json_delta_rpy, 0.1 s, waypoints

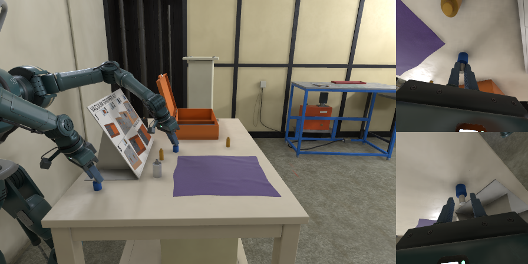R 425 -20 48, 21 36 -91, -85 53 1, 38. L 605 341 48, 28 32 -90, -77 64 -1, 12. Base. Camera 855 -703 441, -13 94 -31, 99 14 1

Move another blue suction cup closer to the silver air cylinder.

{"right": {"position": {"x": 0.6, "y": 0.0, "z": 0.9}, "rotation": {"roll": -0.2, "pitch": 0.1, "yaw": -0.2}, "grip": 0.00}, "left": {"position": {"x": -0.9, "y": 1.0, "z": 0.1}, "rotation": {"roll": -0.1, "pitch": -0.1, "yaw": -0.1}, "grip": 0.00}, "base": {"forward": 0.3, "left": -0.2, "turn_left": 0.0}}
